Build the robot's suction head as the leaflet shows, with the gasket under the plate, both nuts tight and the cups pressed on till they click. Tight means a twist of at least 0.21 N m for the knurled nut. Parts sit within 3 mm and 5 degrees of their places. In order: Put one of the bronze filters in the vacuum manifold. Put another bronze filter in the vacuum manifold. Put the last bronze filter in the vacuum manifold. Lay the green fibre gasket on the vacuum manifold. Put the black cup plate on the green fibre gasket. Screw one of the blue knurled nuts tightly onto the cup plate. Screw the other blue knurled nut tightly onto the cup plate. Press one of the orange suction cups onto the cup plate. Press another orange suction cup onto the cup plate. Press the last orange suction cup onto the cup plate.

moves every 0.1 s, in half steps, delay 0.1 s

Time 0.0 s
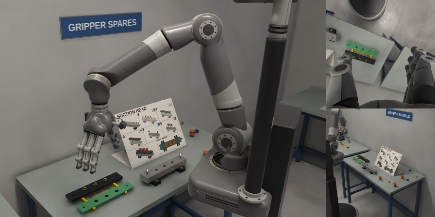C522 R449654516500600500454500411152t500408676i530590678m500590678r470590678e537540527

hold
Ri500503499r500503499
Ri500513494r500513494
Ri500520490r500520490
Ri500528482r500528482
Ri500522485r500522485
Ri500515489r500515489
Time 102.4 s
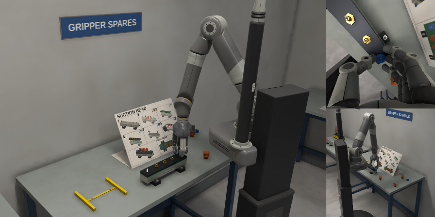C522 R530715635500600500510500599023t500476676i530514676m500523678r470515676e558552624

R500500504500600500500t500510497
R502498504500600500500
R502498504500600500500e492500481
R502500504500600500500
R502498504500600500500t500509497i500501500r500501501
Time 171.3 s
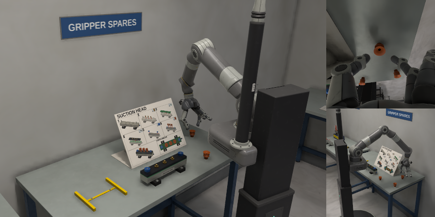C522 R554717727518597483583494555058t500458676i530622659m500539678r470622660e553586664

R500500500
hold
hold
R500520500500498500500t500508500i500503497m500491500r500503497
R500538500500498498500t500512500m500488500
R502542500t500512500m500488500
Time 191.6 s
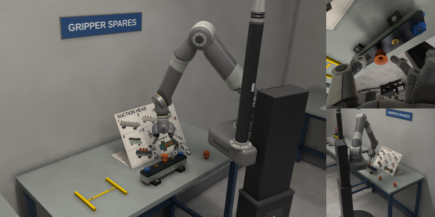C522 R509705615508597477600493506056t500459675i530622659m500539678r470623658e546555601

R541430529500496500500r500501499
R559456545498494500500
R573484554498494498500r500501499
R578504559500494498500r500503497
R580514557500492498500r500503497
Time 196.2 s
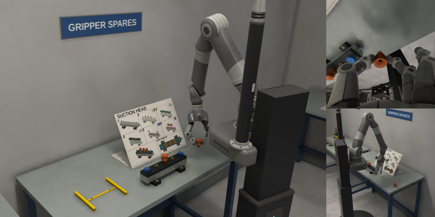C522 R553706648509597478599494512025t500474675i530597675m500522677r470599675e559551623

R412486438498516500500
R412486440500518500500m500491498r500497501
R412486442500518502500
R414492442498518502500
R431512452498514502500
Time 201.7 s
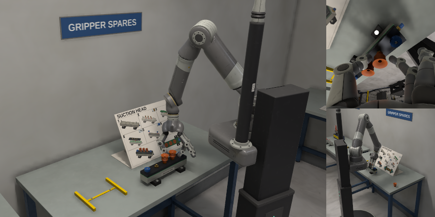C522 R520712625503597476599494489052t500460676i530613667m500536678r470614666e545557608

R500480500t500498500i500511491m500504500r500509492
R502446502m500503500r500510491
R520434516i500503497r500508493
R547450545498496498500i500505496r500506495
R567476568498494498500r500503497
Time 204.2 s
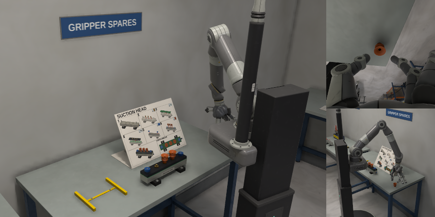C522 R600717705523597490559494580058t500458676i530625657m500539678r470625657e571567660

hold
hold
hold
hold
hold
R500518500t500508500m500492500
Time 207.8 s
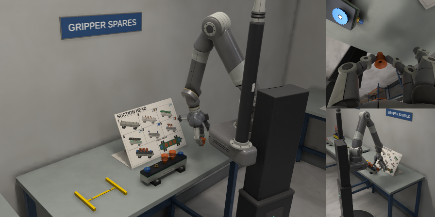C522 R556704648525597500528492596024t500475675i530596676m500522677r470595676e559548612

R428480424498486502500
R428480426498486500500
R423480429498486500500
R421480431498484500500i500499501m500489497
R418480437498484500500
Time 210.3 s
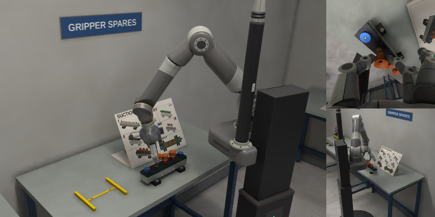C522 R498707605524597508494493600028t500473676i530605670m500525679r470605671e540560588

R494518497
R498514500
R500506500
hold
R500500500
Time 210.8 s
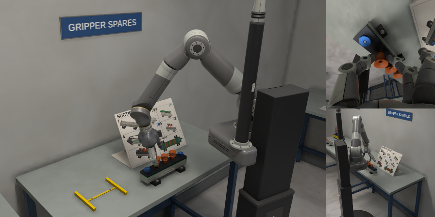C522 R497710605526596509494493600028t500473676i530606670m500525679r470607670e536564587

hold
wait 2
Rt500507498i500502499m500487496r500501499
Rt500512496i500499501m500480493r500499501
Rt500515495i500495503m500477491r500495503
Ri500493504m500477491r500492504
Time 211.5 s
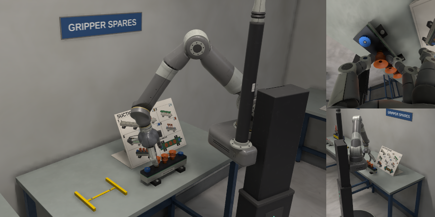C522 R497710605526596509494493600027t500473676i530606671m500523679r470606671e536564587

R500500500i500492504r500492504
Ri500493504r500493503
R500504500i500494503r500495503
R500506500
R500508500
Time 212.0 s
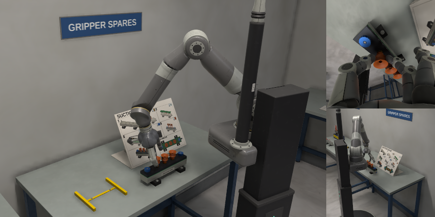C522 R497711605526596509494493600026t500474676i530596676m500523678r470597675e536564587

R500508500
R502510500
R502512500t500518494m500473489r500499500
R502516500t500521492m500469486
R502518500t500523491m500465484
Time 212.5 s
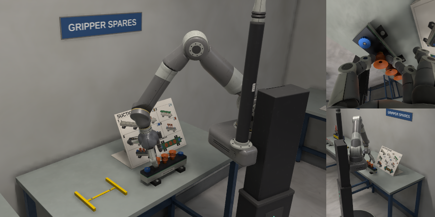C522 R497712605526596509494493600026t500474675i530595676m500523678r470595676e535565587

R502518500t500526490m500461481
Rt500528488m500457478
Rt500529487m500455476
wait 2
R500510502
R500504502
R502498502
R502494502
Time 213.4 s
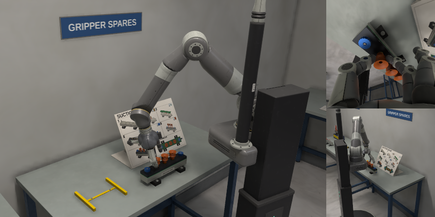C522 R497712604526596509494493600025t500475675i530595676m500523677r470594676e535565587

Rt500527489i500499501m500458479
Rt500528488m500457478
Rt500530487m500456476
hold
Rt500523491m500465484
R500498500t500508497m500487496
R500500500t500499500m500501500
Rt500498500m500502500
Rt500497500m500503500
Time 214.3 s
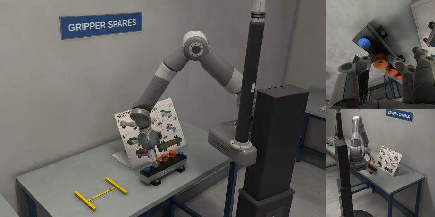C522 R497712605526596509494493600029t500473675i530594677m500525678r470594676e535565587

Rt500496500m500503500
Rt500488500i500515492m500512500r500514493
Rt500490500i500521488m500510500r500520489
Rt500493500i500522486r500522486
Ri500517488r500516489
R500490500i500511491r500512491
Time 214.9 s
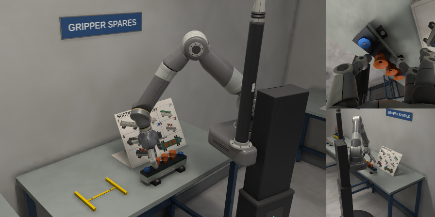C522 R497712605526596509494493600050t500462676i530613667m500536678r470612667e535565587

R500458500i500507494
R502430500r500504497
R502416500
R502416500i500501499
R500420500r500502498
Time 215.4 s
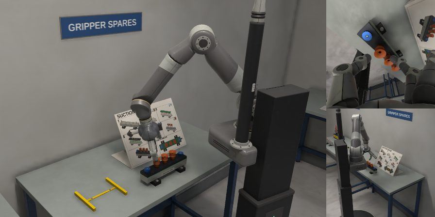C522 R497699605525596509494493600052t500462676i530624658m500536678r470623658e543558588

R500434500r500502498
R500466500
R500492500
Rr500503497
Rr500503497
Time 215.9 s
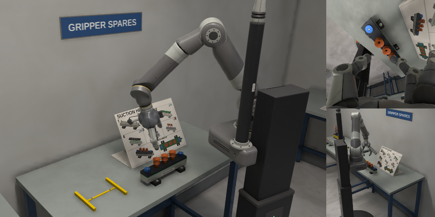C522 R497685605526596509494493600052t500462676i530624657m500537678r470623659e551552589

hold
hold
hold
hold
hold
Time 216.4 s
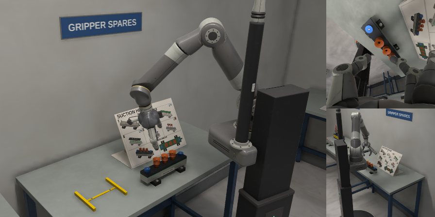C522 R497685605526596509494493600052t500462676i530624657m500537678r470622659e551552589

hold
hold
hold
hold
hold
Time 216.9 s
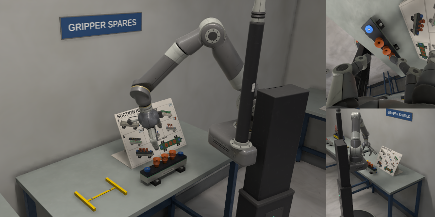C522 R497685605526596509494493600052t500462676i530624657m500537678r470622659e551552589

done
